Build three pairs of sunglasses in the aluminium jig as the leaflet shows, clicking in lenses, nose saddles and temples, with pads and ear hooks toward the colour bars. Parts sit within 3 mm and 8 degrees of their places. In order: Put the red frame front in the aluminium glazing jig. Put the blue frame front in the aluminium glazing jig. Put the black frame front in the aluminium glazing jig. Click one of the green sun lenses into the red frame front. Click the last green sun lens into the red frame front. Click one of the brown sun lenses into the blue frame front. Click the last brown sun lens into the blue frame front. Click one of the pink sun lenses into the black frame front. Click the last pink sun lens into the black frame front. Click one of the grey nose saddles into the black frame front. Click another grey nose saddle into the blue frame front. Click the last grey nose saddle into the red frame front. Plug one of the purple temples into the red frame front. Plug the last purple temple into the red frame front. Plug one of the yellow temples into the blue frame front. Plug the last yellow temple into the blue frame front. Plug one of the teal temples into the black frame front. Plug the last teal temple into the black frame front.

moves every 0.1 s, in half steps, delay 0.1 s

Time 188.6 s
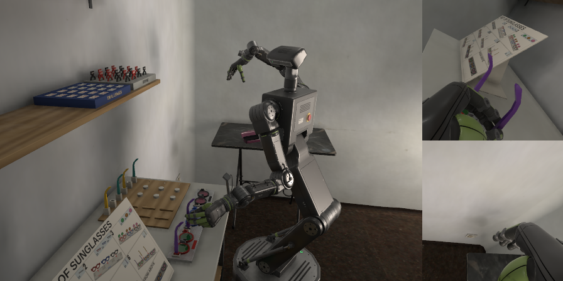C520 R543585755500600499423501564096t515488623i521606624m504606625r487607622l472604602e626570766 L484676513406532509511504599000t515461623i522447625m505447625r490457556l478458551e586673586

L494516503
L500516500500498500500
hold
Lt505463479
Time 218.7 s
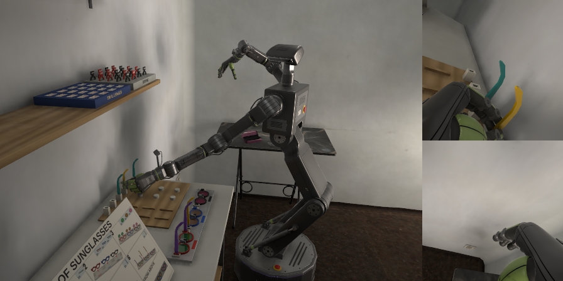C520 R531585780501600500413501550096t515488623i521606624m504606625r487607622l472604602e611570805 L404683591406532516517500599000t515461624i524447625m507447625r490460562l479460555e515650646

Li495520490r500499497l500500498
L503490500
L503478500r500499497l500499498
L503464500
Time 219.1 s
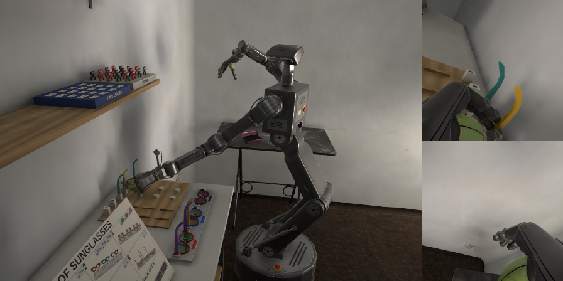C520 R531585780501600500413501550096t515488623i521606624m504606625r487607622l472604602e611570805 L404682591406532516517500599000t515461623i523447625m506447625r490459559l479460553e514650647

L504460501
L504458501r500499499l500499499
L502456501
L510458498
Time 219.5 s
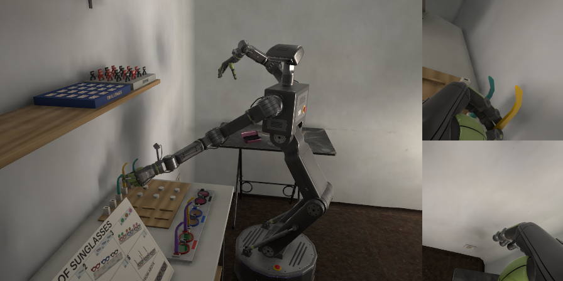C520 R531585780501600500413501550096t515488623i521606624m504606625r487607622l472604602e611570805 L404674591406532516517500599000t515461623i524447625m506447625r490458557l478459552e511644652

L525468495m498520487r500499499
L550480492e503490537
L578490484
L597498474
